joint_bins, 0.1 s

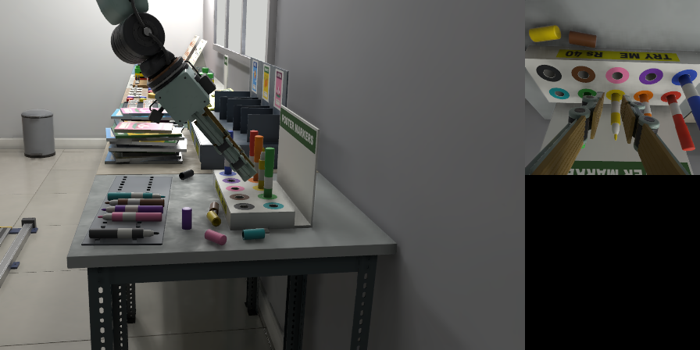R joints 21 57 100 -46 -20 -146, 993 -271 90, 64 3 -76, 5 100 8, 32. Torso joints 194. Base. Camera 823 -1379 388, 18 94 -27, 98 -18 4

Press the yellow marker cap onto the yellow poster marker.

127 126 127 131 138 140 46 128 128 128 128
